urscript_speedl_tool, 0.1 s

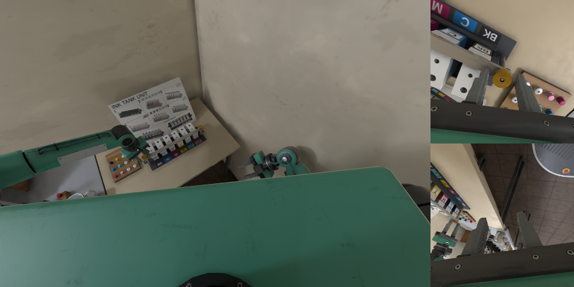R 132 641 212, -67 74 -3, 48 41 -77, 44. L -386 712 318, -1 100 0, -62 -1 -78, 40. Base. Head -6 61. Camera 826, 0 87 49, 100 0 0

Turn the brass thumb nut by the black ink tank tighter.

speedl(in_tool([0.000, 0.000, 0.000, 0.00, 0.00, 0.00]), a=5) # right
rq_move(154) # right
speedl(in_tool([0.000, -0.001, 0.000, -0.04, 0.01, -2.20]), a=5) # left
rq_move(162) # left
set_base([0.000, 0.000, 0.00])
set_head([0.00, 0.00])
